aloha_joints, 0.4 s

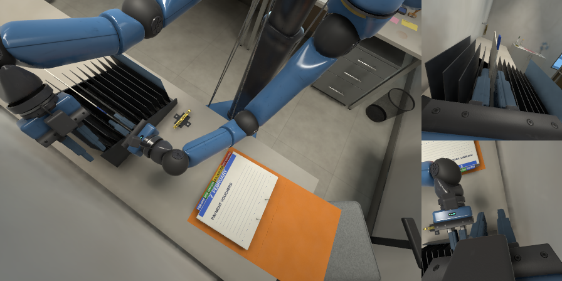R joints -9 83 32 33 -108 -79, 734 5 333, -3 52 -85, 99 15 6, 22. L joints -9 33 80 80 -74 125, 646 -88 228, 17 -98 -5, -97 -17 17, 13. Torso joints 607. Base. Camera 681 260 760, -34 -19 -92, -69 71 11
[-0.158, 0.577, 1.402, 1.389, -1.293, 2.186, 0.14, -0.158, 1.451, 0.552, 0.573, -1.882, -1.372, 0.24, 0.607, 0.000, 0.000, 0.000]

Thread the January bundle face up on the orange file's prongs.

[-0.229, 0.617, 1.325, 1.369, -1.220, 2.161, 0.14, -0.158, 1.451, 0.553, 0.573, -1.883, -1.371, 0.24, 0.607, 0.000, 0.000, 0.000]
